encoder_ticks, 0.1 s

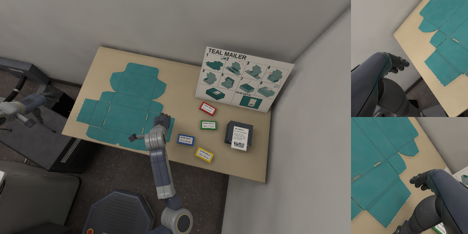R joints 37 67 -64 72 48 -73 9, 640 -230 970, -4 -12 -99, 97 25 -7, 96, tips 15 -12 123, 21 106 124, 4 106 125, -13 107 122, -28 104 102. L joints 48 72 -59 86 54 -86 14, 588 281 1059, -3 7 -100, -99 15 4, 96, tips 15 12 123, 21 -106 124, 4 -106 125, -13 -107 122, -28 -104 102. Torso joints 604. Base. Camera 421 -349 1883, 31 7 -95, 23 -97 0
2469,2809,1318,2868,2592,1216,2149,96,15,-12,123,21,106,124,4,106,125,-13,107,122,-28,104,102,2597,2872,1382,3024,2664,1073,2206,96,15,12,123,21,-106,124,4,-106,125,-13,-107,122,-28,-104,102,604,0,0,2048

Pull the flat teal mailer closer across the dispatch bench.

2461,2809,1318,2851,2592,1225,2143,96,15,-12,123,21,106,124,4,106,125,-13,107,122,-28,104,102,2585,2867,1375,3009,2655,1086,2202,96,15,12,123,21,-106,124,4,-106,125,-13,-107,122,-28,-104,102,603,0,0,2048
